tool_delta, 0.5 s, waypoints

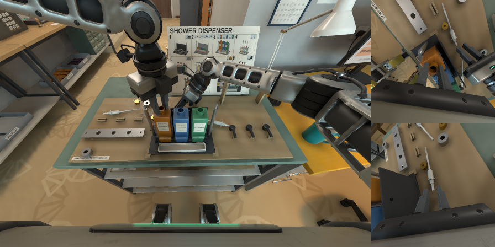R -38 380 376, -61 78 -15, 11 27 96, 20. L -75 265 267, 0 100 0, 69 0 72, 23. Base. Head 0 52. Camera 434, 0 79 62, 100 0 0

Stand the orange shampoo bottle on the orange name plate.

L500500511500500500489 B500500500 E501500
